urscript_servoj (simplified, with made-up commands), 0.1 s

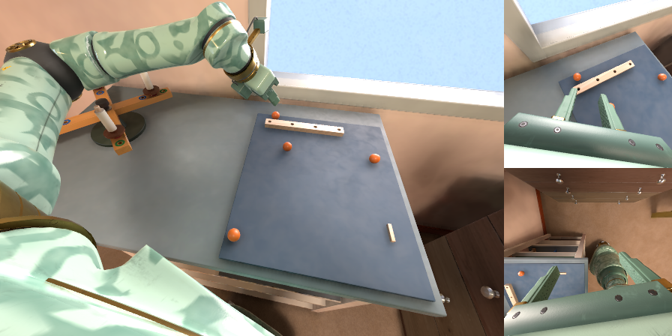R joints 153 73 -113 116 -117 137 -130, 390 -362 257, 0 0 -100, -84 -54 0, 110. L joints 96 58 -78 115 -139 80 17, 591 233 144, 60 -18 -78, -32 -95 -4, 40. Torso joints 246. Base. Head 30 52. Camera 171 38 433, 53 31 -79, 50 -87 0
right: servoj([2.6715, 1.2736, -1.9682, 2.0267, -2.0368, 2.3886, -2.2754])
right: rq_move(0)
left: servoj([1.6736, 1.0121, -1.3654, 2.0004, -2.4219, 1.4035, 0.3000])
left: rq_move(162)
set_torso([0.246])
set_base([0.000, 0.000, 0.0000])
set_head([0.5244, 0.9065])

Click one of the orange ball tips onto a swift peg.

left: servoj([1.6603, 0.8573, -1.3862, 1.9276, -2.4444, 1.4104, 0.2971])
set_base([0.000, 0.000, -0.0002])
